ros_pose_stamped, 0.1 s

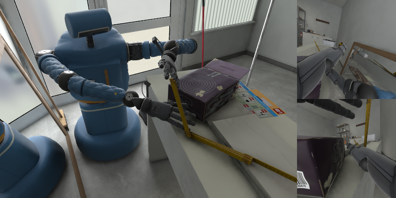R 739 331 755, 2 81 -58, 90 24 36, 28, tips 58 103 74, 33 143 96, 6 153 101, -22 143 99. L 668 235 900, 37 -76 -54, -93 -24 -29, 27, tips 58 -103 74, 33 -140 100, 6 -153 101, -22 -145 97. Camera 1303 61 1264, -80 19 -57, 25 97 -2
right_pose: {position: {x: 0.7389, y: 0.3311, z: 0.7552}, orientation: {x: -0.478, y: -0.751, z: -0.390, w: 0.237}}
right_gripper: {position: 0.0282}
right_thumb: {thumb_x: 0.0578, thumb_y: 0.1032, thumb_z: 0.0737}
right_index: {index_x: 0.0334, index_y: 0.1431, index_z: 0.0964}
right_middle: {middle_x: 0.0056, middle_y: 0.1526, middle_z: 0.1012}
right_ring: {ring_x: -0.0217, ring_y: 0.1430, ring_z: 0.0985}
left_pose: {position: {x: 0.6680, y: 0.2349, z: 0.8999}, orientation: {x: 0.650, y: -0.588, z: 0.446, w: 0.180}}
left_gripper: {position: 0.0269}
left_thumb: {thumb_x: 0.0575, thumb_y: -0.1030, thumb_z: 0.0742}
left_index: {index_x: 0.0330, index_y: -0.1400, index_z: 0.1001}
left_middle: {middle_x: 0.0056, middle_y: -0.1528, middle_z: 0.1010}
left_ring: {ring_x: -0.0219, ring_y: -0.1445, ring_z: 0.0968}

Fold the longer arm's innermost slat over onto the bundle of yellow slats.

right_pose: {position: {x: 0.7380, y: 0.3309, z: 0.7532}, orientation: {x: -0.480, y: -0.749, z: -0.387, w: 0.242}}
right_thumb: {thumb_x: 0.0575, thumb_y: 0.1036, thumb_z: 0.0737}
right_index: {index_x: 0.0335, index_y: 0.1431, index_z: 0.0963}
right_middle: {middle_x: 0.0056, middle_y: 0.1534, middle_z: 0.1011}
right_ring: {ring_x: -0.0218, ring_y: 0.1424, ring_z: 0.0991}
left_pose: {position: {x: 0.6715, y: 0.2143, z: 0.8911}, orientation: {x: 0.617, y: -0.623, z: 0.457, w: 0.149}}
left_gripper: {position: 0.0257}
left_thumb: {thumb_x: 0.0573, thumb_y: -0.1031, thumb_z: 0.0742}
left_index: {index_x: 0.0330, index_y: -0.1390, index_z: 0.1001}
left_middle: {middle_x: 0.0056, middle_y: -0.1535, middle_z: 0.1001}
left_ring: {ring_x: -0.0220, ring_y: -0.1446, ring_z: 0.0968}
